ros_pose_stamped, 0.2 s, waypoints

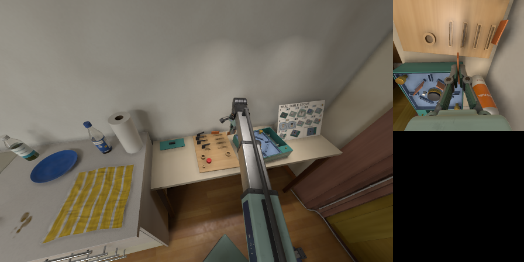R 639 550 139, 0 0 -100, 43 90 0, 3. Base. Camera 10 230 789, 48 53 -70, 74 -67 0
pose: {position: {x: 0.6391, y: 0.5497, z: 0.1395}, orientation: {x: -0.220, y: -0.976, z: -0.001, w: 0.001}}
gripper: {position: 0.0027}
base: {forward: 0.0000, left: 0.0000, turn_left: 0.000}

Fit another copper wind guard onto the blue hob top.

pose: {position: {x: 0.6694, y: 0.4909, z: 0.1505}, orientation: {x: -0.125, y: -0.992, z: 0.006, w: 0.000}}
gripper: {position: 0.0000}
base: {forward: -0.0002, left: 0.0001, turn_left: 0.000}
